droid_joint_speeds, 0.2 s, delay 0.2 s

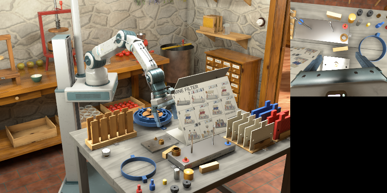R joints 46 57 -17 61 24 45 -24, 501 -597 169, 24 -25 -94, -70 -72 1, 110. Torso joints 602. Base. Camera 453 -2073 882, -4 93 -37, 100 3 -2

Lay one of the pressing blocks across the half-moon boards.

[0.17, 0.24, 0.28, 0.04, 0.11, -0.46, -0.32, 0.00, 0.000, 0.000, 0.000, 0.00]
